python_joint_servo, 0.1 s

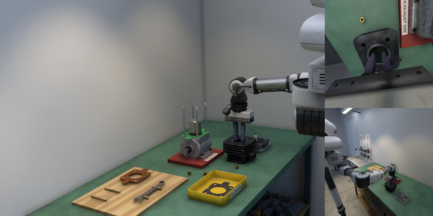R joints 90 95 -95 96 -85 84 -84, 636 -361 96, 0 0 -100, 100 -1 0, 18. Torso joints 661. Base. Camera -61 1241 680, 54 -80 -25, -84 -55 -6
arm.servo_j([1.569, 1.666, -1.661, 1.669, -1.486, 1.474, -1.469])
arm.gripper.move(0.018)
torso.move(0.661)
base.move(0.000, 0.000, 0.000)

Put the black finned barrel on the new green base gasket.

arm.servo_j([1.567, 1.649, -1.679, 1.669, -1.505, 1.457, -1.467])
